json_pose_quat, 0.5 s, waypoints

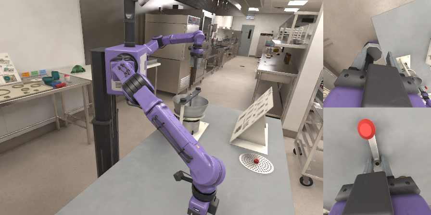R 435 -699 14, 1 0 -100, -43 -91 0, 26. L 474 394 323, 0 0 -100, 62 -78 0, 60. Base. Camera 323 -1113 567, -5 92 -38, 99 8 6
{"right": {"position": [0.435, -0.699, 0.014], "rotation": [0.001, 0.976, -0.218, 0.004], "gripper": 0.026}, "left": {"position": [0.474, 0.394, 0.323], "rotation": [0.001, 0.944, 0.329, 0.000], "gripper": 0.060}, "base": [0.000, 0.000, 0.000]}

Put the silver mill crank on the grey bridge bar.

{"right": {"position": [0.435, -0.687, 0.054], "rotation": [0.000, 0.985, -0.175, 0.003], "gripper": 0.000}}
